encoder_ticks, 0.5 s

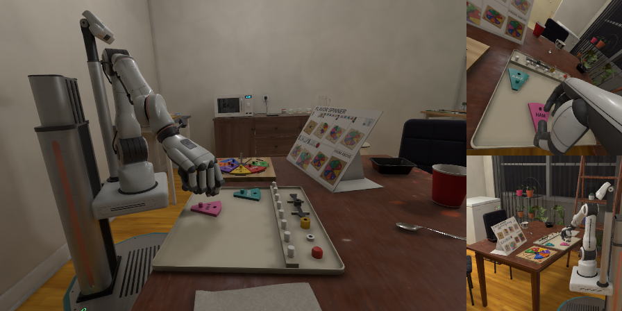R joints 71 -7 128 25 35 -61, 292 -423 45, 1 2 -100, 72 -70 0, 11, tips 25 43 155, 25 90 157, 9 61 105, -14 57 94, -30 55 85. Torso joints 286. Base. Camera 214 -1045 336, 27 93 -26, 96 -29 -4
2858,1970,3499,2335,2452,1353,11,25,43,155,25,90,157,9,61,105,-14,57,94,-30,55,85,286,0,0,2048

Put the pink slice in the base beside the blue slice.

2856,1981,3505,2316,2401,1424,12,25,43,155,24,90,156,9,62,105,-14,57,94,-31,56,84,286,0,0,2048
